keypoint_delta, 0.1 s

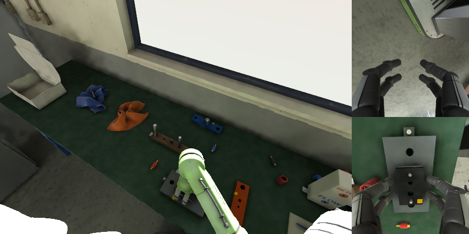R 48 742 216, -1 100 -1, -51 -1 -86, 69, tips 18 -43 146, 18 43 146, -18 43 146, -18 -43 146. L -365 1072 -130, 1 95 -31, 78 -20 -60, 39, tips 18 28 147, 18 -28 146, -18 -28 146, -18 28 147. Base. Head 0 50. Camera 1646, 0 77 64, 100 0 0

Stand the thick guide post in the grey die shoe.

R499491501496500487507501515t500510500i500490500m500489500r500511500 L500500500503499498496501503t500500500i500500500m500500500r500500500 B500500500
